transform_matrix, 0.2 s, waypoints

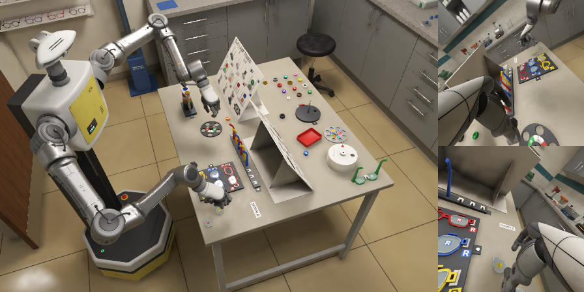R 678 -186 62, 0 0 -100, 100 -2 0, 24, tips 15 23 122, 17 79 124, 7 47 80, -11 44 72. L 570 270 153, 0 -1 -100, -72 70 0, 15, tips 16 -29 122, 18 -72 123, 7 -47 80, -11 -44 71. Base. Camera 888 -948 1298, -16 65 -74, 98 16 -7
right matrix: 0.023 1.000 -0.002 0.678 1.000 -0.023 -0.002 -0.186 -0.002 -0.002 -1.000 0.062; gripper: 0.024; thumb: 0.015 0.023 0.122; index: 0.017 0.079 0.124; middle: 0.007 0.047 0.080; ring: -0.011 0.044 0.072
left matrix: -0.698 -0.716 -0.002 0.570 -0.716 0.698 -0.006 0.270 0.006 -0.003 -1.000 0.153; gripper: 0.015; thumb: 0.016 -0.029 0.122; index: 0.018 -0.072 0.123; middle: 0.007 -0.047 0.080; ring: -0.011 -0.044 0.071
base: 0.000 0.000 0.000

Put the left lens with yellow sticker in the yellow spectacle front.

right matrix: 0.023 1.000 -0.002 0.679 1.000 -0.023 -0.002 -0.186 -0.002 -0.002 -1.000 0.045; index: 0.017 0.078 0.123; ring: -0.010 0.044 0.072
left matrix: -0.699 -0.716 -0.002 0.570 -0.716 0.699 -0.006 0.270 0.005 -0.003 -1.000 0.153; index: 0.017 -0.071 0.123; ring: -0.011 -0.043 0.071
